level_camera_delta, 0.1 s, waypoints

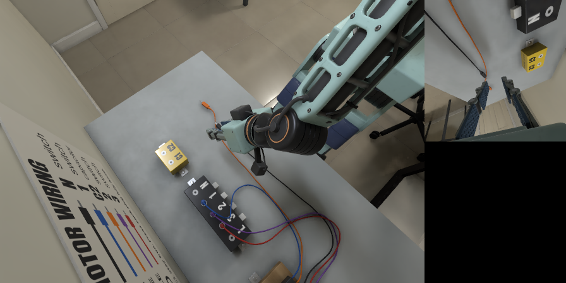R 11 529 258, -40 82 42, -83 -12 -55, 38. Camera 620, -2 92 39, 100 2 0

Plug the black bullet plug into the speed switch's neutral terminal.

R504506510511496503500
